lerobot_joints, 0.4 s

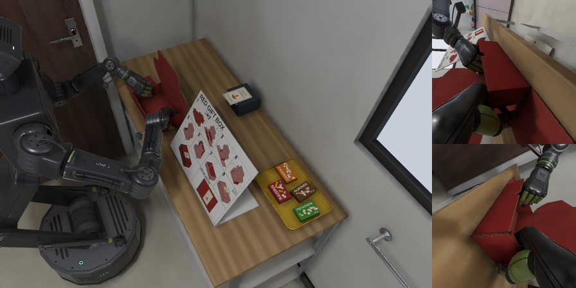R joints 65 32 -86 98 54 -38 -27, 521 -10 22, 53 -1 -85, 1 100 0, 9, tips 14 34 124, 21 58 124, 4 59 124, -12 59 121, -27 59 109. L joints 8 23 -1 110 54 -68 -91, 507 215 29, 70 6 -71, -8 100 0, 0, tips 15 -39 124, 16 -55 125, 7 -45 62, -10 -43 56, -22 -42 51. Torso joints 393. Base. Camera 234 -984 1188, 29 54 -79, 90 -44 3
{"right_j1.pos": 65.5, "right_j2.pos": 32.0, "right_j3.pos": -86.1, "right_j4.pos": 97.8, "right_j5.pos": 54.0, "right_j6.pos": -38.3, "right_j7.pos": -26.6, "right_grip.pos": 9, "right_thumb_x.pos": 14.4, "right_thumb_y.pos": 34.5, "right_thumb_z.pos": 124.2, "right_index_x.pos": 21.2, "right_index_y.pos": 57.6, "right_index_z.pos": 124.3, "right_middle_x.pos": 4.4, "right_middle_y.pos": 58.7, "right_middle_z.pos": 124.3, "right_ring_x.pos": -12.1, "right_ring_y.pos": 59.5, "right_ring_z.pos": 121.0, "right_little_x.pos": -27.2, "right_little_y.pos": 59.3, "right_little_z.pos": 109.2, "left_j1.pos": 8.3, "left_j2.pos": 22.9, "left_j3.pos": -0.6, "left_j4.pos": 109.9, "left_j5.pos": 54.4, "left_j6.pos": -68.4, "left_j7.pos": -90.6, "left_grip.pos": 0, "left_thumb_x.pos": 15.4, "left_thumb_y.pos": -39.1, "left_thumb_z.pos": 124.4, "left_index_x.pos": 16.4, "left_index_y.pos": -55.2, "left_index_z.pos": 125.1, "left_middle_x.pos": 6.6, "left_middle_y.pos": -45.3, "left_middle_z.pos": 62.4, "left_ring_x.pos": -10.5, "left_ring_y.pos": -42.8, "left_ring_z.pos": 55.5, "left_little_x.pos": -22.2, "left_little_y.pos": -42.1, "left_little_z.pos": 50.8, "t1.pos": 393.4, "forward.pos": 0.0, "left.pos": 0.0, "turn_left.pos": 0.0}

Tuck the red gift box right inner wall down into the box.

{"right_j1.pos": 67.9, "right_j2.pos": 30.5, "right_j3.pos": -86.2, "right_j4.pos": 96.0, "right_j5.pos": 61.3, "right_j6.pos": -41.2, "right_j7.pos": -28.3, "right_grip.pos": 84, "right_thumb_x.pos": 15.6, "right_thumb_y.pos": -7.2, "right_thumb_z.pos": 122.9, "right_index_x.pos": 21.3, "right_index_y.pos": 97.1, "right_index_z.pos": 125.6, "right_middle_x.pos": 4.3, "right_middle_y.pos": 93.4, "right_middle_z.pos": 125.5, "right_ring_x.pos": -12.1, "right_ring_y.pos": 95.8, "right_ring_z.pos": 122.0, "right_little_x.pos": -29.5, "right_little_y.pos": 94.0, "right_little_z.pos": 107.4, "left_j1.pos": 8.1, "left_j2.pos": 23.0, "left_j3.pos": -0.5, "left_j4.pos": 109.9, "left_j5.pos": 54.4, "left_j6.pos": -68.2, "left_j7.pos": -90.8, "left_grip.pos": 30, "left_thumb_x.pos": 15.5, "left_thumb_y.pos": -16.6, "left_thumb_z.pos": 124.6, "left_index_x.pos": 15.3, "left_index_y.pos": -77.2, "left_index_z.pos": 125.0, "left_middle_x.pos": 6.6, "left_middle_y.pos": -43.9, "left_middle_z.pos": 74.2, "left_ring_x.pos": -10.4, "left_ring_y.pos": -40.2, "left_ring_z.pos": 63.3, "left_little_x.pos": -21.0, "left_little_y.pos": -39.6, "left_little_z.pos": 56.4, "t1.pos": 393.4, "forward.pos": 0.0, "left.pos": 0.2, "turn_left.pos": 0.0}
